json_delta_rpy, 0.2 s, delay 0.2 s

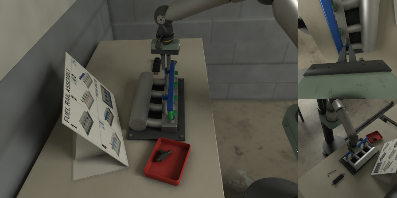R 604 -216 146, 0 0 -100, 99 -11 0, 9. Camera 542 707 729, 12 -77 -63, -99 -10 -8

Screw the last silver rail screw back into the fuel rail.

{"arm": {"rotation": {"roll": 0.1, "pitch": 0.0, "yaw": -23.1}, "grip": 0.17}}
